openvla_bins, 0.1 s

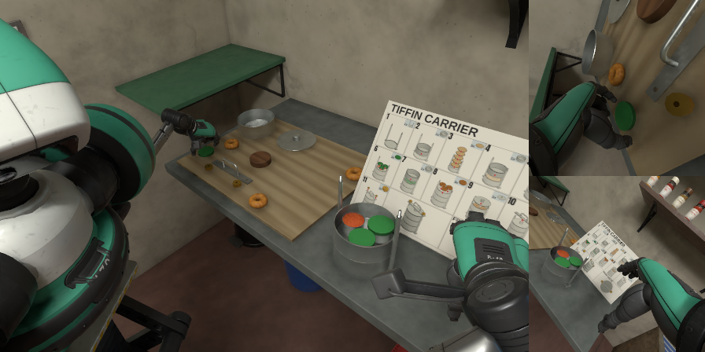R 264 128 498, 23 50 83, 30 -85 43, 96, tips 15 -12 123, 21 106 124, 4 106 125, -13 107 122, -28 104 102. L -210 -99 1289, -18 54 82, -80 41 -44, 49, tips 15 -3 125, 15 -90 125, 6 -44 74, -10 -40 66, -22 -39 60. Base. Camera 706, -10 -79 -60

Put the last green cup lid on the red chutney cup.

128 128 128 128 128 128 255 128 128 128 128 128 128 128 128 128 128 128 128 128 128 128 128 129 128 128 128 128 129 128 128 128 128 128 128 128 128 128 128 128 128 128 128 128 128 128 128
